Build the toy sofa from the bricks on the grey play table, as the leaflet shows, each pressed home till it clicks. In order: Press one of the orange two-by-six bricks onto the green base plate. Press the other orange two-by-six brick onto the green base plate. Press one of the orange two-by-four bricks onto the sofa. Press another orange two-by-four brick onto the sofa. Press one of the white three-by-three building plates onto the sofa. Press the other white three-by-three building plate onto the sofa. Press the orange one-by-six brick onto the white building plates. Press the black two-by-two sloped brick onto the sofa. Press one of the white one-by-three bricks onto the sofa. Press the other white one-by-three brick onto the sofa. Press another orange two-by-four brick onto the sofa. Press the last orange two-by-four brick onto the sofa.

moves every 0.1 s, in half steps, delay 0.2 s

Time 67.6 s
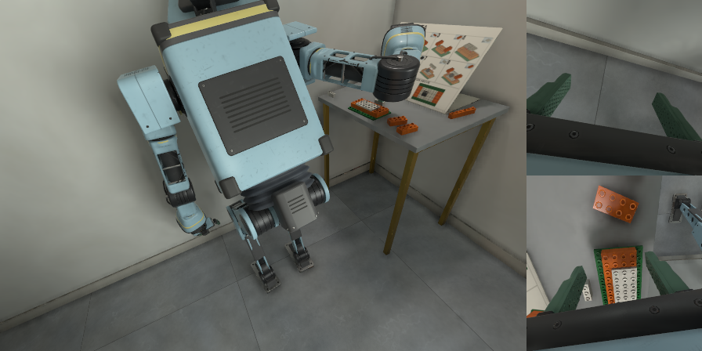C539 R613611476498600502418499443094e576564407 L376756457499584554591479536110e397638409

R602500443508526501500
R606504449508528501500
R609508457508528501500
R608516474506526500500
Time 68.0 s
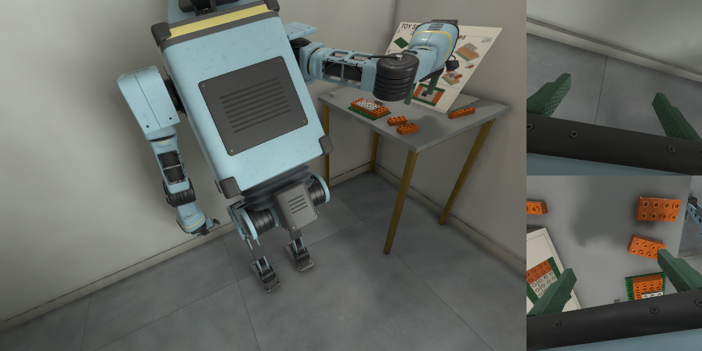C539 R635610463496600508410500457109e579564410 L376756457499584554591479536110e397638409

R606522490506524500500
R597530506506520500500
R586538517504514500500
R565542521503510499500
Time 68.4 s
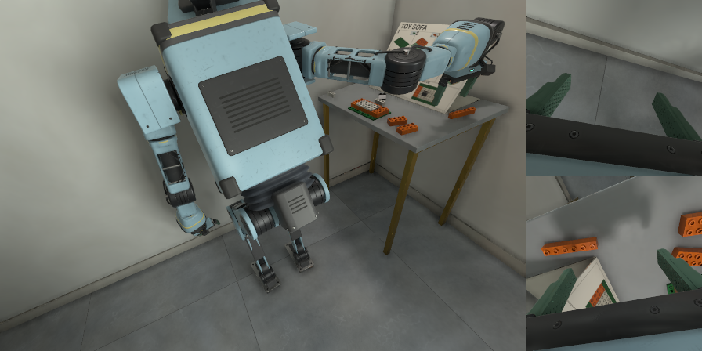C539 R656612457496599513404500472109e587564419 L376756457499584554591479536110e397638409

R541544517
R520532508
R509514504
R503504503500502500500
